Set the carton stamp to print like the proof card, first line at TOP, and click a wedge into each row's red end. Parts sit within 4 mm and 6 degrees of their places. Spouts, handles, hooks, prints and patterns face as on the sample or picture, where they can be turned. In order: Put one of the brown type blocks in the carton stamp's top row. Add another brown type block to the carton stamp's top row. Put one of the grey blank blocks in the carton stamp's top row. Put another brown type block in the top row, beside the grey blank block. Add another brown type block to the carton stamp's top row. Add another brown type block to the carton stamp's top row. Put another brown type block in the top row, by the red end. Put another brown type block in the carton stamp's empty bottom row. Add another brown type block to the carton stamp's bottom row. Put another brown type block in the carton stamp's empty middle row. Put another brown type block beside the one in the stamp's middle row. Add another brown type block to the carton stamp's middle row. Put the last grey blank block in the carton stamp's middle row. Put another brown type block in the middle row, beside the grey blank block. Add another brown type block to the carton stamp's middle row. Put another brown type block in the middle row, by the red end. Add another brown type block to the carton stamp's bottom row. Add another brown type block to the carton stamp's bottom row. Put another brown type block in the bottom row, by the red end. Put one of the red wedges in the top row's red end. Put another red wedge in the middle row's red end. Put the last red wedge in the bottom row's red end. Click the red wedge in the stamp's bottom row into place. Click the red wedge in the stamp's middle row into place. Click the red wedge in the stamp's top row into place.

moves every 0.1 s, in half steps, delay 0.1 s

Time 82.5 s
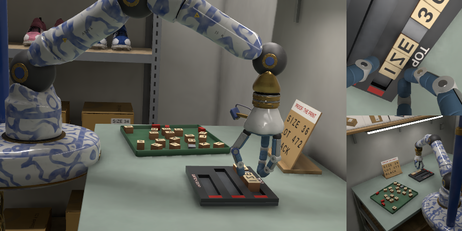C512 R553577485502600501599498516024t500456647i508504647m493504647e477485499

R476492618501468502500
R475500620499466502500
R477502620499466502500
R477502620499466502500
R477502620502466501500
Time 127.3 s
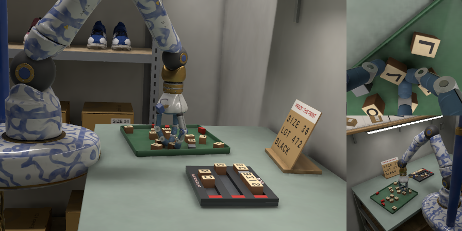C512 R501585558500600500438500579019t500465647i507505647m493505647e460464521

hold
hold
R500482500
R503462497
R508448486502508501500
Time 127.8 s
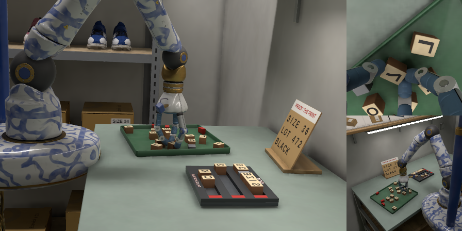C512 R501584558500600500438500579019t500465647i508505647m493505647e459464520

R517446473502518501500
R528458456501538502500
R537474439503558503500
R541490430506572502500
R541498430506578500500
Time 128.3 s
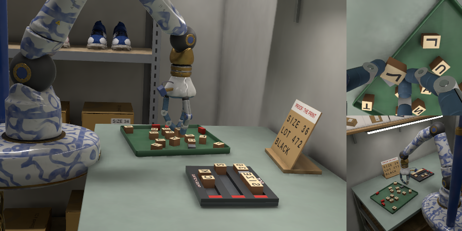C512 R508571547499600503469497595019t500465647i508505647m493505647e451459515

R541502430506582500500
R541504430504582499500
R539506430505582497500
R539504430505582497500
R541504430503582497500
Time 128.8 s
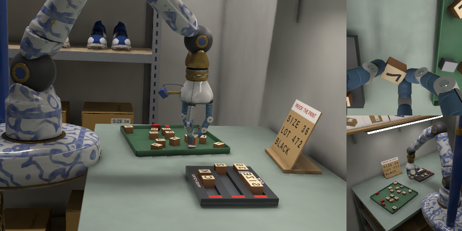C512 R518571530504600508538491592019t500465647i508505647m493505647e453460511

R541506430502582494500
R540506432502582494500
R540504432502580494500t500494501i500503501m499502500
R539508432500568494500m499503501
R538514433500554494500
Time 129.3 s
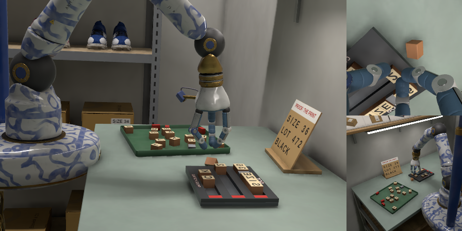C512 R530572511513599504591486539012t500471645i507501645m494501646e456463510

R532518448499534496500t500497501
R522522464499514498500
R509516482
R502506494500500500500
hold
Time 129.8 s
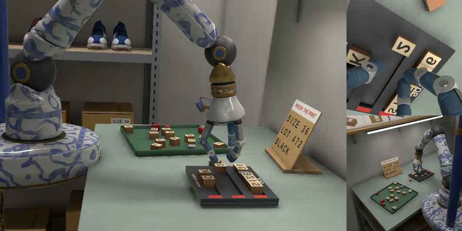C512 R537576498516599500598484513019t500464647i507504647m492504647e462467507

hold
R497502510498496499500
R493502519498488499500
R492502523496474501500
R493500521494460500500
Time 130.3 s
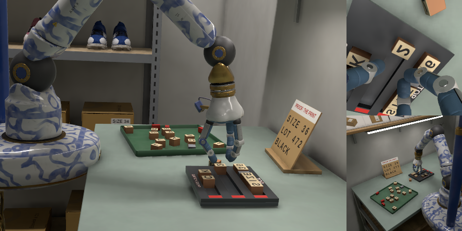C512 R537576500516599500597484517019t500464647i507504647m492504647e461466508

R494500523492446500500
R492500523490434499500
R493502521488430497500
R493502521488428497500
R493502521489426495500
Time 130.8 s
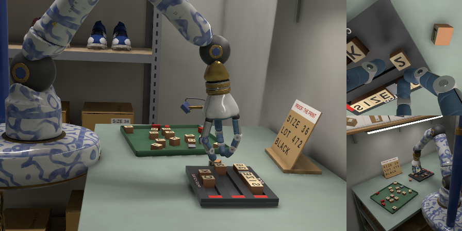C512 R534575507517598500570488570019t500464647i507504647m492504647e459465507

R493502521491426494500
R491502520492428490500
R491502520492428490500
R493502521495426488500
R493504521497426489500
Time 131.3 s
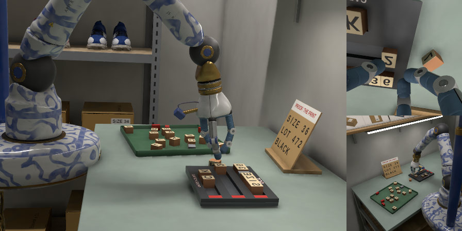C512 R532575512523597504515492598019t500464647i507504647m492504647e456464503

R491504518499428489500
R493502521499428487500
R493504521502426486500
R493506519504426486500
R495506517505432489500
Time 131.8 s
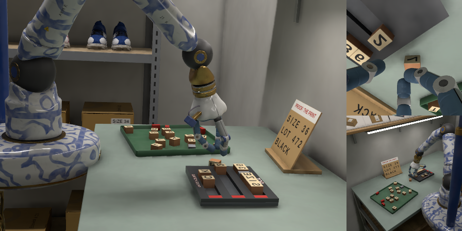C512 R530576519525594522442497581019t500464647i507504647m492504647e453468487

R495506517506438491500
R493508519506450493500
R493510519506464493500
R495516517503480497500
R496520514502492501500
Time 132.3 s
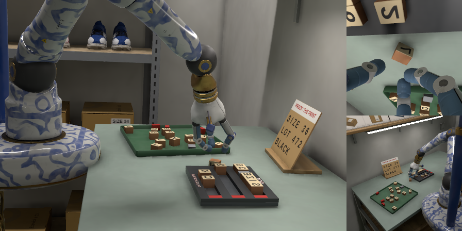C512 R528577524519591536411500546019t500464647i507504647m492504647e455476475

R498514508500498500500
hold
hold
hold
Rt500497500i504503500m496503500
hold
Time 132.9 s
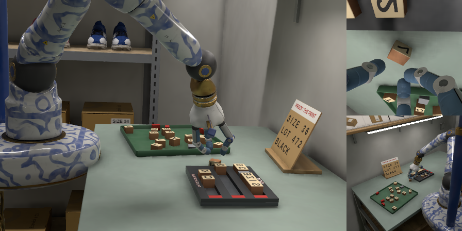C512 R528580525518591536410500544019t500464647i507504647m492504647e455477475

Rt500497500
hold
hold
hold
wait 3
R500516494
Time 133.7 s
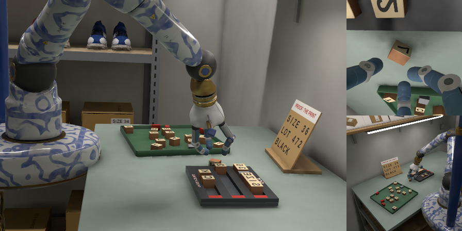C512 R528580525518591536410500544028t500461647i511507647m488507647e455477475

R498532491
R498538493
R499534498
R500522500
hold
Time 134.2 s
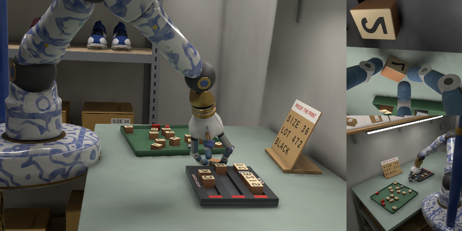C512 R528587524518591537410500544028t500461647i511507647m488507647e458480474

hold
hold
R500502500t500503500i495497500m505497500
hold
Rt500503500
Rt500502500
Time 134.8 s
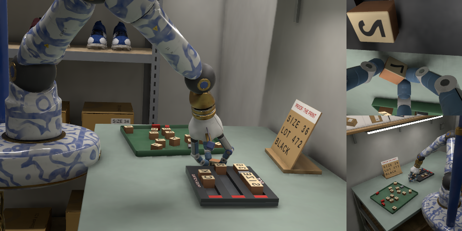C512 R528587524518591536410500544022t500463647i508505647m492505647e458481474

Rt500504499i498498499m503498498
Rt500506499i497498499
Rt500507498i497497498m504497497
Rt500508498m504497497
Ri496496497
Rt500507497i496496496m504495496
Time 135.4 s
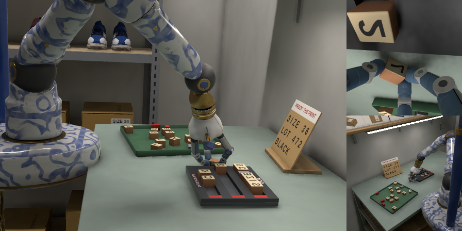C512 R528587524518591536410500544019t500465647i507505647m493505647e458481474

hold
hold
R500482500
R500462500
R503456503
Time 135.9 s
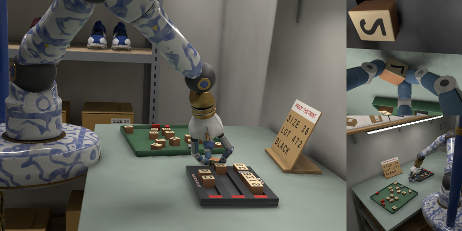C512 R528586524518591536410500544019t500465646i507505646m493505646e458480474

R509458506
R508474508498506501500
R508492508495516505500
R508502510489532510500
R508504510482550514500
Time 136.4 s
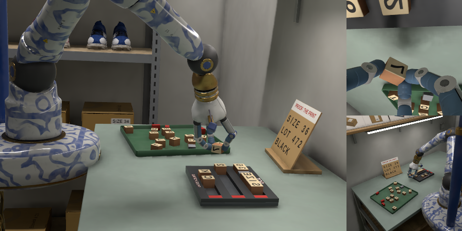C512 R529577526519592534413500549019t500465645i507505646m493505646e455474478

R508502510478566519500
R510500511477576525500
R512500509480582530500
R512500509483584533500
R513502507489582534500
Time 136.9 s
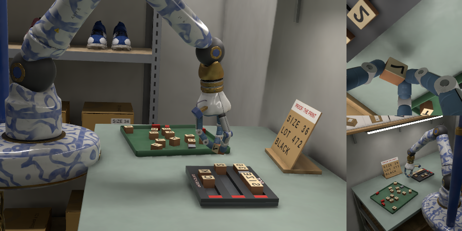C512 R532577528511599507459499591019t500465645i507505646m493505646e462468503

R513502507493582535500
R511504507501582535500
R511504505507584535500
R510506503512584534500
R510508503517582531500e529544466
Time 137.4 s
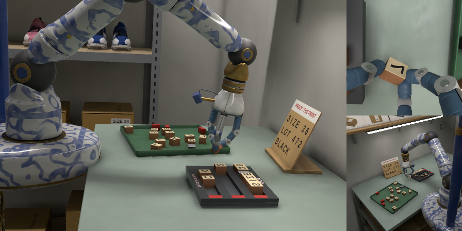C512 R534576529481598507536500593019t500465645i507505646m493505646e475479510

R508508502524582527500
R504510499527580522500
R502512499528578518500
R501514498529574514500
R499514496525558507500
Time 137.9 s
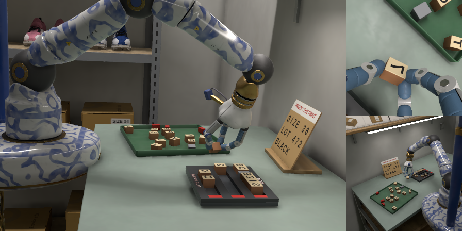C512 R536578531480585549593501536019t500465645i507505646m493505646e477486496

R497512497518542503500
R498514499510524501500
R499516498
R499514498500502500500
R500506500
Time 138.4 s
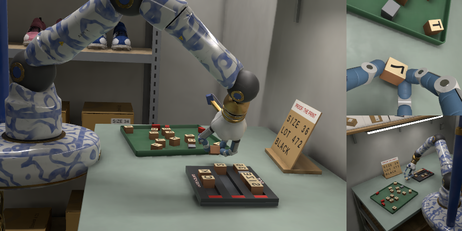C512 R536581531493578562599501510019t500465645i507505646m493505646e475486490

hold
hold
R500514500
R500524500501500498500
R500524500
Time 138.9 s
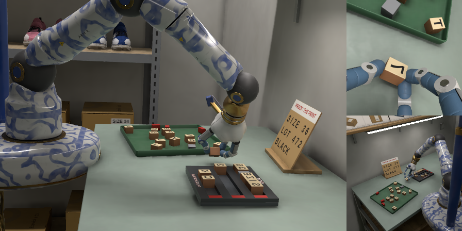C512 R536583531493578562600501510019t500465645i507505646m493505646e475486490

R498518499
hold
hold
hold
Rt500491500i500499502m500499502
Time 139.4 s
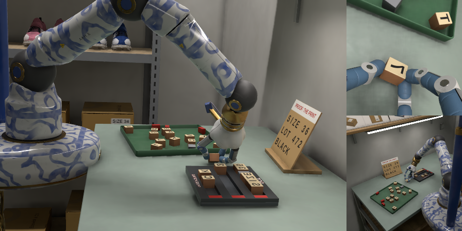C512 R536586531493578562600500510019t500465645i507505646m493505646e476488490

Rt500486500m499499503
Rt500482499i500498502m500498503
Rt500493500i499499500m500499500
Rt500503501i499500499m501500499
Rt500508501m501501498
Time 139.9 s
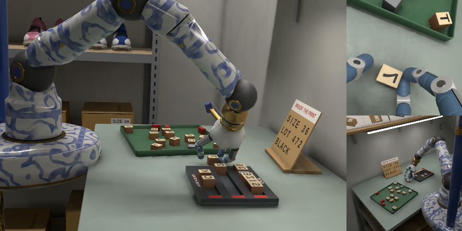C512 R536586531493578562600501510029t500449645i507503648m492503648e476488490

Rt500506501
hold
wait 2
R502502501
R504500499
R503492495
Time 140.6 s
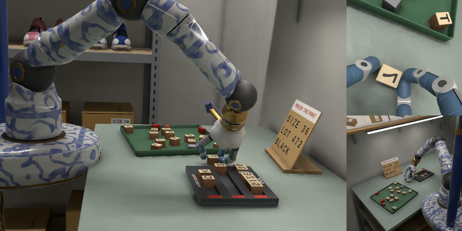C512 R536586531493578562600501510024t500457646i507504647m492504647e476488490

R501484490
R500484492494500498500
R501490498484500498500
R501492502474500497500
R501490504468500498500
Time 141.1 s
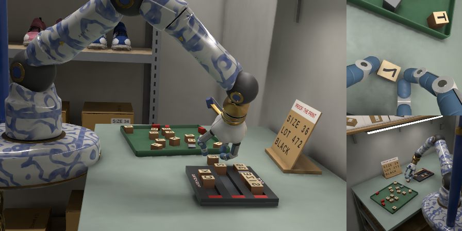C512 R537583530494581558600500510024t500457646i507504647m492504647e475485492

R500490506464500497500
R500490508462500496500
R499492510462500496500
R499492510462500496500
R499494510461500498500
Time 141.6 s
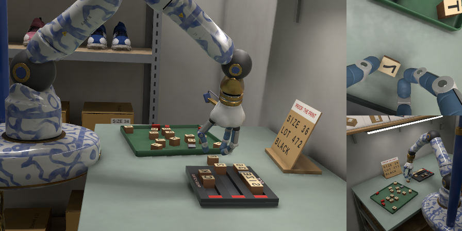C512 R537580531497596529600500510024t500457646i507504647m492504647e472475508

R499494510464500497500
R499496512472500497500
R499496510482500499500
R500500506490500499500
hold
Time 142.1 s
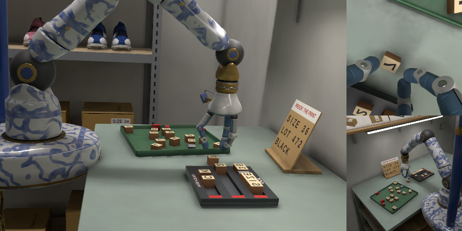C512 R537578533500600502600500509024t500457646i507504647m492504647e470472522

hold
hold
R498508493500496500500
R495512488500494500500
hold
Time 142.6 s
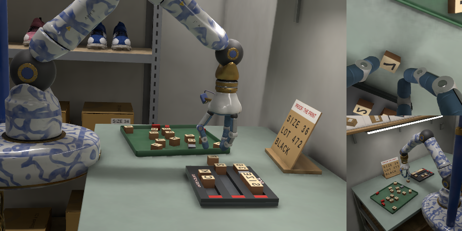C512 R537579532500600500599500510024t500457646i507504647m492504647e469472523

hold
R498502499
R498502499
R500504500
R500516500
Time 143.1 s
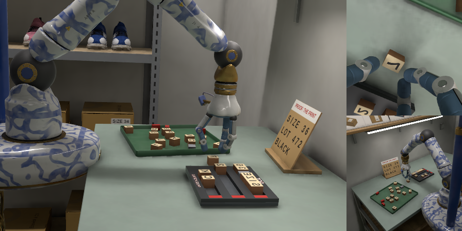C512 R536580531500600500599500512024t500457646i507504647m492504647e469472523

R498528499
R498532499500498500500
R500528500
R500518500
hold
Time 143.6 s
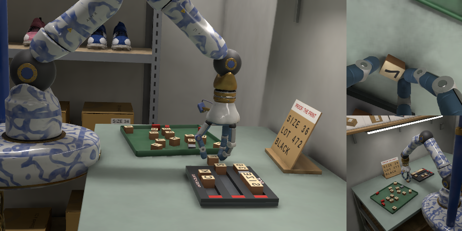C512 R536586531500600500599500513024t500457646i507504647m492504647e472474523

hold
hold
Rt500508500
hold
hold
Rt500504500
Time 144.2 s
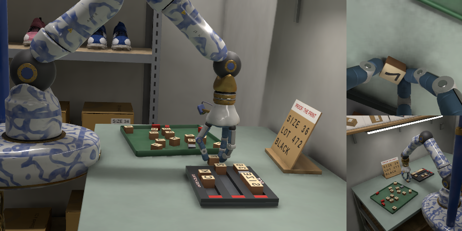C512 R536586531500600500599500513021t500462647i507504647m492505647e472475523

Rt500505500i500499499m501499499
Rt500506499i499499498
Rt500507499i499498498m502497498
Rt500507498i498497498m502496498
Rt500507498i498496498m503495498
Rt500507497i498495498m503494498
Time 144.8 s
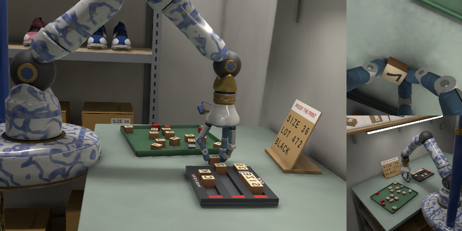C512 R536586531500600500599500513019t500465647i507505646m493505647e472475523

hold
hold
R500482500
R501458498
R500442485501500498500
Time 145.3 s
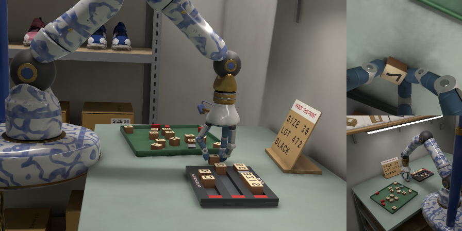C512 R536585531500600500599500513019t500465646i508504646m493505647e471474523

R501438465499500496500
R503454426498502491500
R503478393498502485500
R502500383498502483500
R501512393498502485500
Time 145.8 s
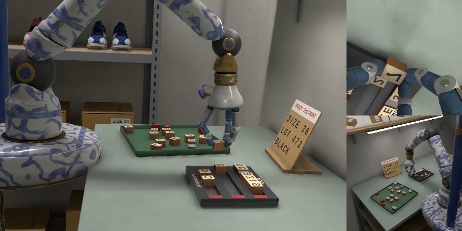C512 R537572513509600499599491512019t500465646i508504646m493505647e462466514

R502522422497502489500
R501526455
R501518482
R500508494
hold
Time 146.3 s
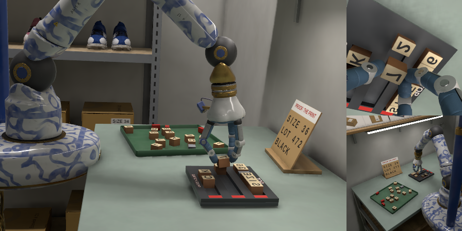C512 R537576498516599498598485511019t500465646i508504646m493505647e463467509

hold
R499516502502502499500
R499528502505502497500
R500526500505502497500
R500516500
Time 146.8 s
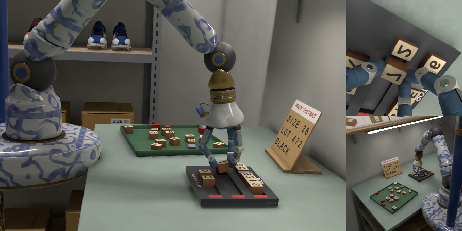C512 R537580498517599499598483510019t500465646i508504646m493505647e464468508

R498510501
R496506501
R498506499499500504500
R502510501499500510500
R505512503497500518500
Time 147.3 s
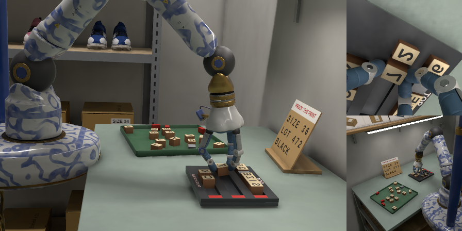C512 R537581498515599500598485509019t500465646i508505646m494505647e465469508

R505510505496500522500
R502508507498500514500
R500504506500500506500
R500502506499500504500
R503504505499500504500
